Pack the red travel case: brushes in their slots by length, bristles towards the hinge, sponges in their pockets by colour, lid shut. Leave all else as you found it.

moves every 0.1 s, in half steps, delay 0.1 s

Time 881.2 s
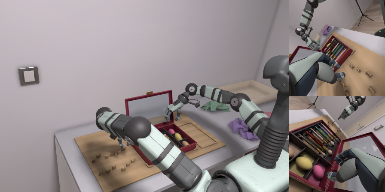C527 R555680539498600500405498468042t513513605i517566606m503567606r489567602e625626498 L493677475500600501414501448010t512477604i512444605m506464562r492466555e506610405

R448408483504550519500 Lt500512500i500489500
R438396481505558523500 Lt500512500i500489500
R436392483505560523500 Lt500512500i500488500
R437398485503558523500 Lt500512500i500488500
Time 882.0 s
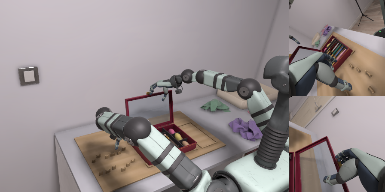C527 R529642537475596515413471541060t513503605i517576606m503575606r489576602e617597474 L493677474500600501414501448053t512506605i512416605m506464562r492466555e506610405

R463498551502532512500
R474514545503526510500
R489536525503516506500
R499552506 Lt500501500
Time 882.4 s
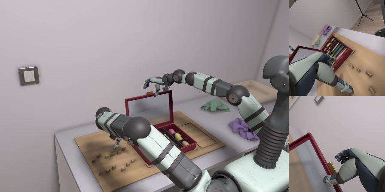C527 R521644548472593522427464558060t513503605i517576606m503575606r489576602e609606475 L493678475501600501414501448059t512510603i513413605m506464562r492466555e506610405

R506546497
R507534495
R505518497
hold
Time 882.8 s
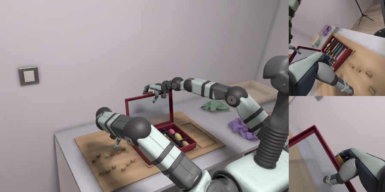C527 R521653548472593523428464559060t513503605i517576606m503575606r489576602e607608475 L493677475500600501414501448060t512511603i513413605m506464562r492466555e506609405

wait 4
R504498501
hold
R506498499
hold
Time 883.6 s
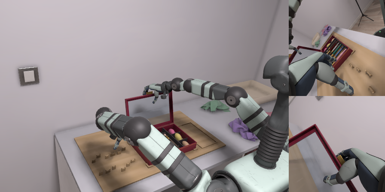C527 R521653548472593523428464558060t513503605i517576606m503575606r489576602e607608476 L493677475500600501414501448060t512511603i513413605m506464562r492466555e506610405

hold
R510494487500500502500
R518490474501500504500
R533480450505500507500
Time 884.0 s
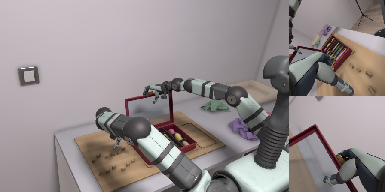C527 R521653547471593523428463559060t513503605i517576606m503575606r489576602e608607475 L493677475501600501414501448060t512511603i513413605m506464562r492466555e506610405

R548476430507500509500
R556478415507500509500e550428446
R557484409505498507500e556438447
R557488411505492507500e553448451
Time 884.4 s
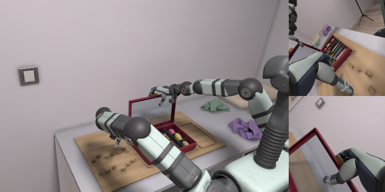C527 R530648533466590527430456557060t513503605i517576606m503575606r489576602e616592464 L493677474501600501414501448060t512511603i513413605m506464562r492466555e506609405

R552494416507486509500
R547506420505482509500
R543524423505478509500
R540548427505474511500
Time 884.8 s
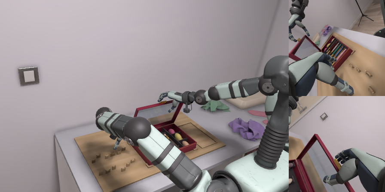C527 R540647515458586528429449548060t513503605i517576606m503575606r489576602e628582454 L493677474501600501414501448060t512511603i513413605m506464562r492466555e506610405

R542570431504470513500
R539584437504470513500
R534588446504470513500
R528594455504472515500
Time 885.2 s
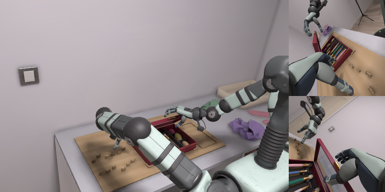C527 R548660499445580522425441530060t513503605i517576606m503575606r489576602e633583463 L493677474500600501414501448060t512511603i513413605m506464562r492466555e506610405

R525594465504476517500
R519582480504486515500
R514566490503492510500
R507552491503494506500
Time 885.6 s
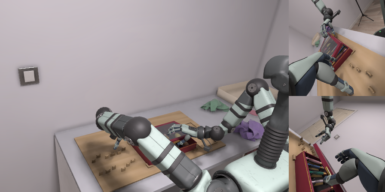C527 R553680491434573514428432517061t513503605i517576606m503575606r489576602e634605491 L493677475500600501414501448060t512511603i513413605m506464562r492466555e506610405

R503544492
R503536496500498502500t499501500
R502528498
R502514500
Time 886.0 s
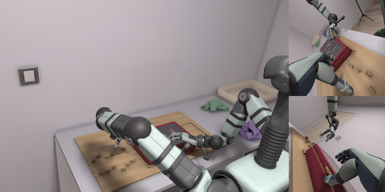C527 R553690490431571513430430514061t513502605i517576606m503575606r489576602e632620499 L493677475500600501414501448060t512511603i513413605m506464562r492466555e506610405

R502504498
hold
hold
hold
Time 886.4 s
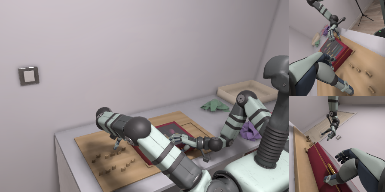C527 R553692490431571513430430514060t512503605i517576606m503575606r489576602e632622500 L493677475500600501414501448060t512511603i513413605m506464562r492466555e506610405

hold
R500500500
hold
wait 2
R511498495499494492500t500496500i500504500m500505500r500504500
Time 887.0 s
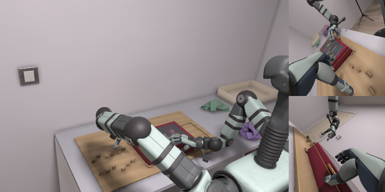C527 R553692491431571513430430514060t512503605i517576606m503575606r489576602e632622500 L493677475500600501414501448060t512511603i513413605m506464562r492466555e506610405

R521494497498490482500t500492500i500507500m500508500r500508500
R526478504497490475500t501489500i500507500m500511500r500510500
R529462512496492473500t501490499i500509499m500510500
R531442526496494467500r500506500
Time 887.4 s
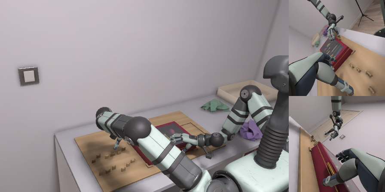C527 R556690491439579508422438511075t512496605i517583606m503583606r489584602e633611494 L493677475500600501414501448060t512511603i513413605m506464562r492466555e506610405

R531428541497494461500i500504499r500504500
R529422554495496461500
R525426566497496465500
R522436572497496475500
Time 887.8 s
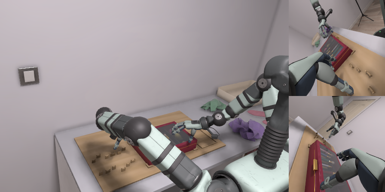C527 R563677499461592503408461508081t513490603i517588605m503589606r489590602e637588474 L493677474500600501414501448060t512511603i513413605m506464562r492466555e506610405

R519448567498498484500
R513464550499498492500
R510476530499500496500
R507488511
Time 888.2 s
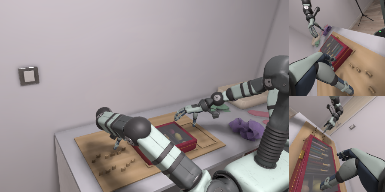C527 R567666513474597501404474507081t513490603i518589604m503589606r489590602e640586471 L493677475500600501414501448060t512511603i513413605m506464562r492466555e506610405

hold
R500498498
hold
hold
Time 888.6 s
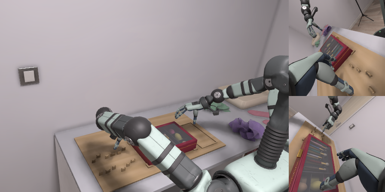C527 R568664514475597501403475507081t513490603i518589604m503589606r489590602e641586472 L493677475500600501414501448060t512511603i513413605m506464562r492466555e506610405

hold
hold
hold
hold
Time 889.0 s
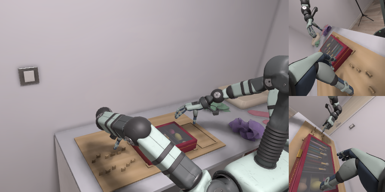C527 R568664515475597501403475507081t513490603i518589604m503589606r489590602e641586472 L493677475500600501414501448060t512511603i513413605m506464562r492466555e506610405

hold
hold
hold
hold
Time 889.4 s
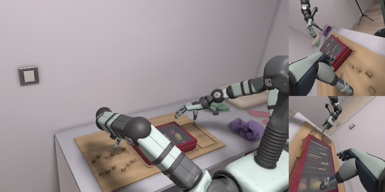C527 R568664514475597501403475507081t513490603i518589604m503589606r489590602e641586472 L493677475500600501414501448060t512511603i513413605m506464562r492466555e506610405

done
